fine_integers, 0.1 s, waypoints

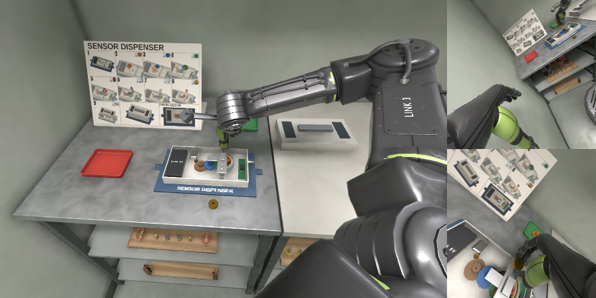R 476 -332 877, 0 1 -100, 81 -58 0, 18, tips 15 30 124, 24 64 126, 6 63 125, -10 41 57, -21 41 52. L 268 414 1075, 0 0 -100, -85 53 0, 96, tips 15 12 123, 21 -106 124, 4 -106 125, -13 -107 122, -28 -104 102. Base. Head -36 45. Camera 87 -47 1340, 57 -41 -71, -59 -81 0
47613,-33210,87665,-27902,-14282,-85,1834,1506,2997,12445,2403,6365,12569,608,6297,12516,-961,4092,5718,-2145,4077,5170,26774,41415,107499,15276,-27426,-13,9600,1503,1197,12309,2110,-10565,12424,397,-10619,12530,-1254,-10691,12154,-2814,-10439,10221,0,0,0,-6276,7878

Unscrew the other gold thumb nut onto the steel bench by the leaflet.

47631,-33196,87844,-22505,-21858,-193,442,1601,4203,12104,2295,5742,12388,603,5861,12361,-968,4106,5700,-2112,4086,5150,26774,41432,107498,15404,-27424,-9,9600,1502,1197,12309,2112,-10564,12424,395,-10617,12530,-1257,-10691,12154,-2815,-10438,10222,-17,-2,10,-6254,7876
